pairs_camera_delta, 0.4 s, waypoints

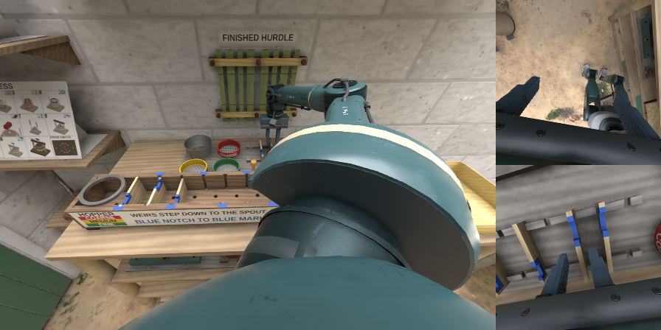R 109 -110 805, 1 75 66, -100 3 -2, 30. L -435 186 -90, 0 74 67, 51 -57 64, 110. Base. Head -59 42. Camera 544, 0 -74 -67

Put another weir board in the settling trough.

R: position x=-3 y=+22 z=+19 rotation rx=+0.4 ry=+0.0 rz=-0.1 | base forward=+0 left=+0 turn_left=+0.0
